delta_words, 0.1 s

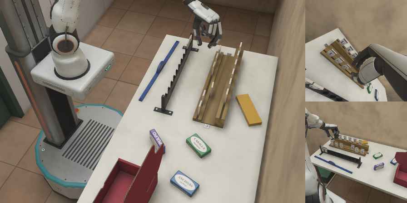R 220 951 1180, -3 94 -35, 95 -8 -32, 27, tips 21 42 176, 34 91 178, 9 90 178, -14 58 91, -31 56 81. Base. Camera 1118, -2 75 66, 100 2 0

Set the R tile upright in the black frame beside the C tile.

R right 33 down 1 near 45 tipright 1 open 1t500500500i500500500m500500500r500499502l501500502 B500500500
